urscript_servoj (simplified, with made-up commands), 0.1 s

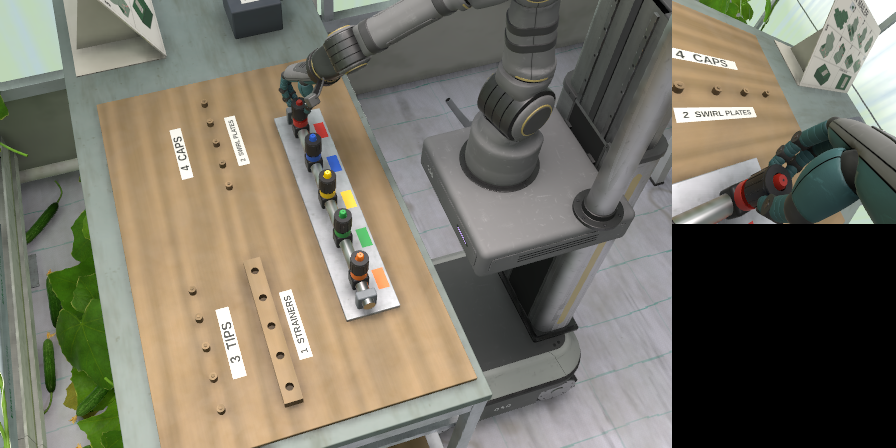R joints 164 4 144 130 -49 32 77, 393 -187 106, 0 1 -100, 50 -86 -1, 22, tips 12 21 105, 21 56 105, 5 56 105. Torso joints 512. Base. Camera 625 767 1135, -17 -54 -82, -95 30 0
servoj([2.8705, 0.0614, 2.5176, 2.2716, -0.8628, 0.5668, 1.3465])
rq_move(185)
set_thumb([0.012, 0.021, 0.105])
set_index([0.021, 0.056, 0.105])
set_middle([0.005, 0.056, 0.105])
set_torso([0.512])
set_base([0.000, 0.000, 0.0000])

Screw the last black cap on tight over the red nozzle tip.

servoj([2.6349, -0.1855, 2.3454, 2.0633, -0.6446, 0.9302, 1.7784])
rq_move(231)
set_thumb([0.015, 0.037, 0.101])
set_index([0.019, 0.047, 0.103])
set_middle([0.005, 0.048, 0.102])
